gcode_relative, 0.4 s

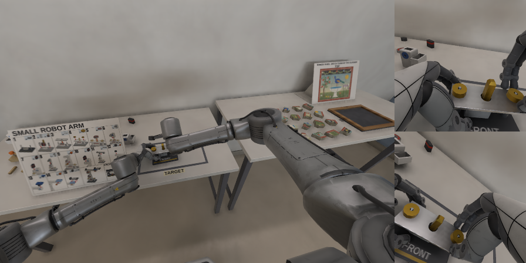R 686 9 75, 0 -1 -100, 100 -2 0, 31, tips 15 27 134, 26 74 136, 7 75 135, -11 44 65. L 681 100 30, 26 -62 -73, -94 -34 -5, 55, tips 13 -18 134, 25 -90 135, 7 -89 135, -11 -44 70. Base. Camera 136 -17 638, 74 -15 -66, -20 -98 0

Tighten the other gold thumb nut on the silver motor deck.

T1 G91 G1 X-1.3 Y-0.8 Z-0.5 A-0.1 B0.3 C41.9 S18.7
T1 M100 (thumb) 1.3 6.7 0.1
T1 M100 (index) 0.2 -6.9 -1.0
T1 M100 (middle) 0.0 -4.9 -0.1
T1 M100 (ring) 0.1 0.1 3.3
T2 G91 G1 X0.1 Y-0.3 Z0.0 A0.0 B0.0 C0.0 S61.8
